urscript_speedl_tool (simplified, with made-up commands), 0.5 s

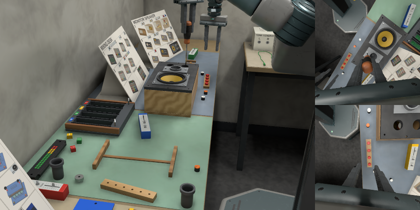R 281 488 1749, 0 100 0, -94 0 35, 46. L 136 353 1554, 0 100 0, -85 0 -52, 29. Base. Camera 1451, 0 42 91, 100 -1 0

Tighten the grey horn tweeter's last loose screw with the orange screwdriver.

right: speedl(in_tool([0.000, 0.000, 0.000, 0.00, 0.00, 0.00]), a=5)
right: rq_move(163)
left: speedl(in_tool([0.000, 0.001, -0.001, -0.01, 0.01, -2.01]), a=5)
left: rq_move(255)
set_base([0.000, 0.000, 0.000])
